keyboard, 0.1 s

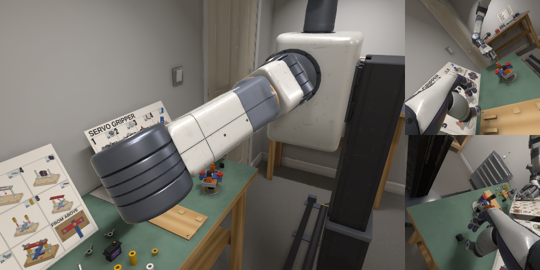R 77 531 1018, -12 99 0, -11 -1 -99, 25, tips 15 27 124, 23 67 125, 6 67 126, -10 40 66, -21 39 60. L -146 434 710, 9 92 39, -22 40 -89, 30, tips 15 -24 125, 23 -69 126, 7 -69 125, -10 -41 66, -21 -39 60. Base. Camera 596, 0 39 92, 100 1 0

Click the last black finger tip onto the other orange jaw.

R> r1 e3 j1 L> x1
